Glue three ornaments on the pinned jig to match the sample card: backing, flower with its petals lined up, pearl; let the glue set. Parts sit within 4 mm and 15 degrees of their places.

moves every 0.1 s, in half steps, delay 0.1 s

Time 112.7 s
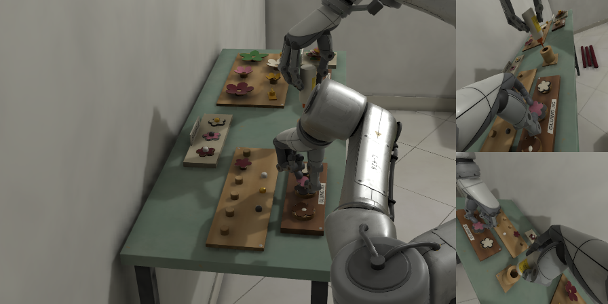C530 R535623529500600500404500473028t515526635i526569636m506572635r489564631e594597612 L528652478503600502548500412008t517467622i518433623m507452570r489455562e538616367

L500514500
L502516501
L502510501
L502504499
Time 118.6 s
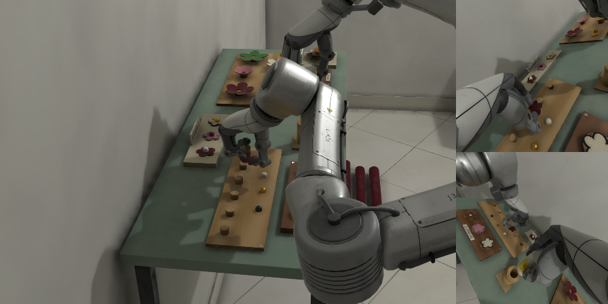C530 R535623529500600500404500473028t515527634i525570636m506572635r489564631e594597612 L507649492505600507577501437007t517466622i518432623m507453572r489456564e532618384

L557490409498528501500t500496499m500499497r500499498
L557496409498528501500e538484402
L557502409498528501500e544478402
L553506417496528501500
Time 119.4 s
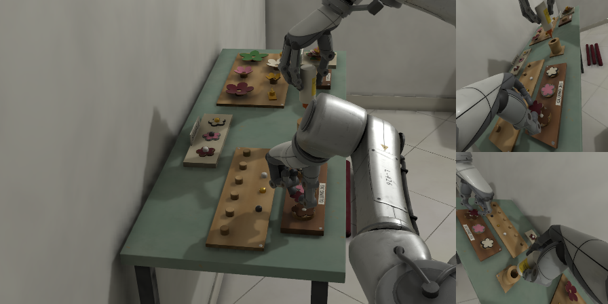C530 R535623529500600500404500473028t515527634i525570636m506572635r489564631e594597612 L525651462503600503549501413008t517466622i518432623m507452569r489455562e548612351

Rt500509498
Rt500509498 L502500499
Rt500509498
Rt500509498 L502500499
Rt500509498 L504506501500498500500
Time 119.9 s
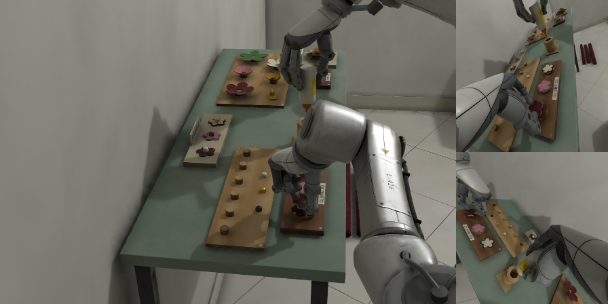C530 R535623529500600500404500473027t515527634i526569636m506572635r489564631e594597612 L525652462504600502548500412008t517466622i518432623m507452569r489455562e548612351

L506512502
L506512500500498500500
L504508499
hold
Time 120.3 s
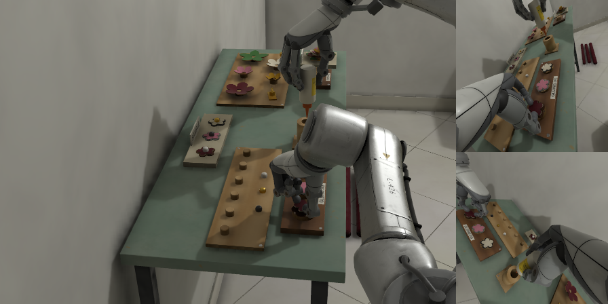C530 R535623529500600500404500473027t515527634i526569636m506572635r489564631e594597612 L526655462504600502549500413008t517466622i518432623m507452569r489455562e548614351

hold
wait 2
Lt500497499i501503499
Lt500499500i500501500
Lt500501500i500499500
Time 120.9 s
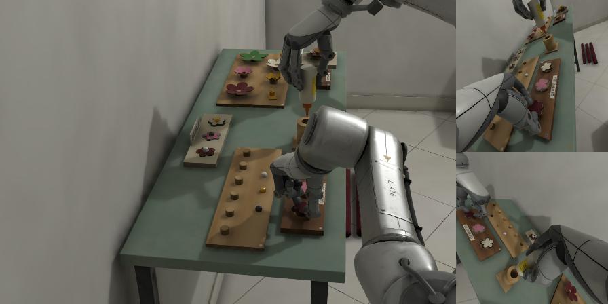C530 R535623529500600500404500473027t515527634i526569636m506572635r489564631e594597612 L526655462504600502549500413008t517466622i519432623m507452569r489455562e548614351

hold
Lt500502500i500499500
Li500498500
Lt499504500i499497500
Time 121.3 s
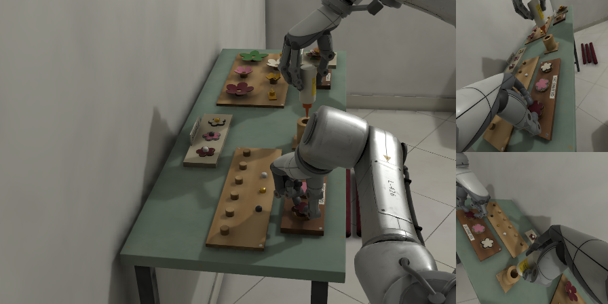C530 R535623529500600500404500473027t515527634i526569636m506572635r489564631e594597612 L526655462504600502549500413010t517467622i518431623m507452569r489455562e548614351

Lt499507500i499494500m500501504r500501504
Lm500501507r500501506
Lm500501508r500502507
Lm500500506r500501505
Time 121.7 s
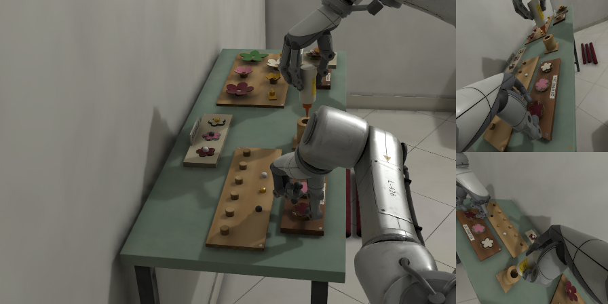C530 R535623529500600500404500473027t515527634i526569636m506572635r489564631e594597612 L526655462504600502549500413019t516474622i517425623m507453577r489457569e548614351

Li500499500
Lm499500502r500500502
hold
Lm500500501
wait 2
L502500501
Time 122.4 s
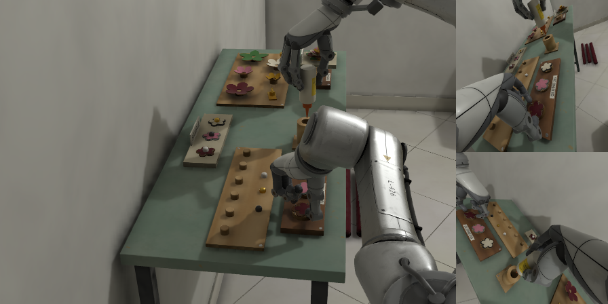C530 R535623529500600500404500473027t515527634i526569636m506572635r489564631e594597612 L526655462504600502549500413020t516474622i517424623m507453580r489457571e548614351

hold
hold
hold
R500496485 L502490499
R498494468 L499480498500498500500
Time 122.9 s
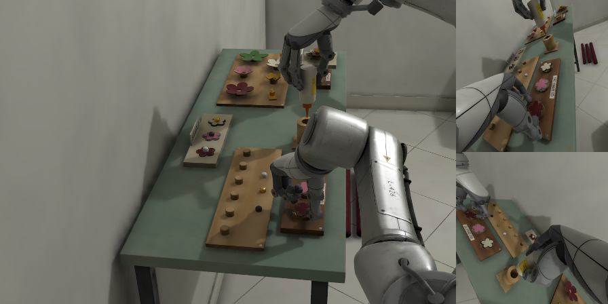C530 R535623528500600500404500473027t515527634i526569636m506572635r489564631e593597611 L526654462504600502549500413020t516474622i517424623m507453580r489457571e548614351

R496496445 L484470490502494499500
R493498426 L466468479502490499500
R489500406 L443472464503488497500
R488502396 L427478454503488497500
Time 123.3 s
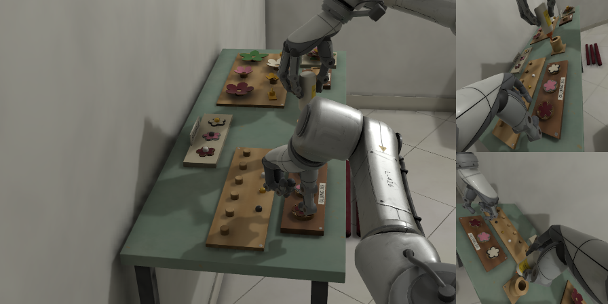C530 R533623515500600500404500473027t515527634i526569636m506572635r489564631e578597602 L520649458505600504554500416020t516474622i517424623m507453580r489457571e549609348

R487506391 L418484450501488496500
R487506391e409506406 L416488449501488498500
R489508392 L420492452502490499500
R489510394 L425496454502490499500
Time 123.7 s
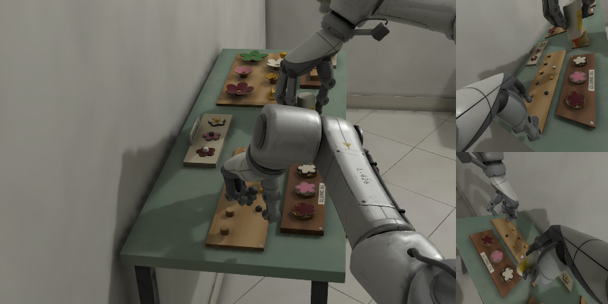C530 R530625489500600501404501473027t515527634i526569636m506572635r489564631e559597582 L501647447508600506561500421020t516474622i517424623m507453580r489457571e552605345

R489512394 L438498461502490499500
R488510396 L452496471500490500500
R489514406 L475498485500494500500
R492516419e466514423
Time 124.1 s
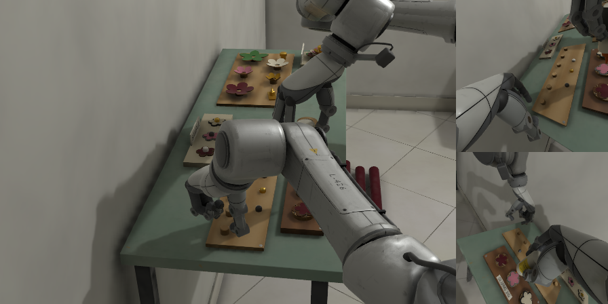C530 R528628471500600501404501473027t515527634i526569636m506572635r489564631e548596562 L492647441509599507565500424020t516474622i517424623m507453580r489457571e552605345

R495516441
R497516464
R500508485
R501502496
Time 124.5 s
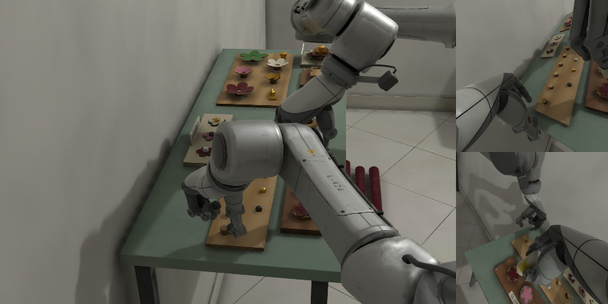C530 R527631461500600501404501473027t515527634i526569636m506572635r489564631e545599553 L492646441508599507565500424020t516474622i517424623m507453580r489457571e552605345

R502498501498500501500
hold
hold
hold
R503498505 L501496502
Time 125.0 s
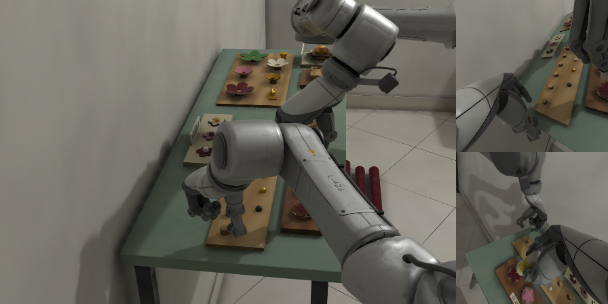C530 R527631461500600500404500473027t515527634i526569636m506572635r489564631e545599553 L492647441508599507565500424020t516474622i517424623m507453580r489457571e552605345

R502496507 L503496505
hold
hold
L502498501
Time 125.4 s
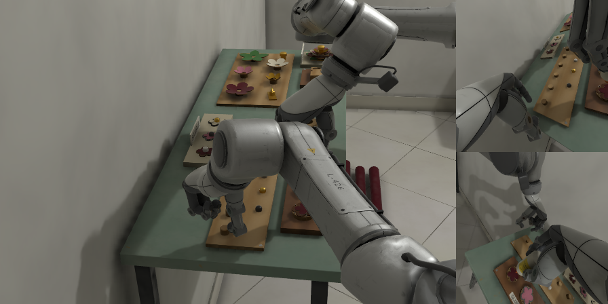C530 R527631462500600500404500473027t515527634i526569636m506572635r489564631e545599554 L492646442508599507565500424020t516474622i517424623m507453580r489457571e552605345

hold
R504502501
R504508501
R504510501
R504508501
R504506501
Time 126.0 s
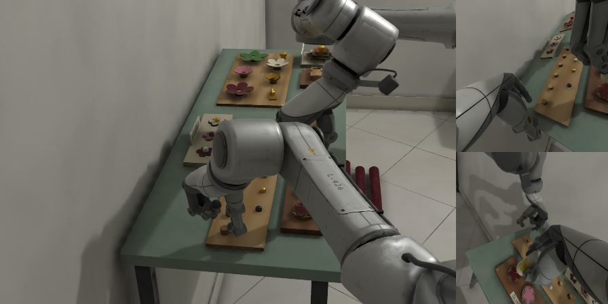C530 R527633462500600500404500473027t515527634i526569636m506572635r489564631e545600554 L492646442508599507565500424020t516474622i517424623m507453580r489457571e552605345

hold
R503494505
R502484507
R505478522
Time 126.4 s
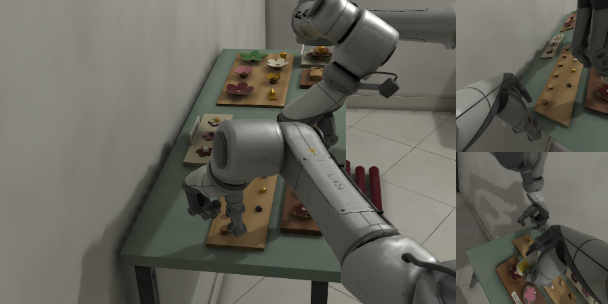C530 R527633462500600500404500473027t515527634i526569636m506572635r489564631e545599554 L492646442508599507565500424020t516474622i517424623m507453580r489457571e552605345

R510480550
R514488572
R515502578e532516575
R513512561
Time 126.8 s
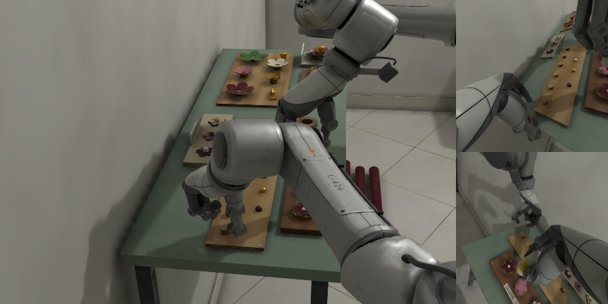C530 R529630472499600500404499473027t515527634i526569636m506572635r489564631e550599566 L492646442508599507565500424020t516474622i517424623m507453580r489457571e552605345

R508516533
R503514511
hold
R501498502
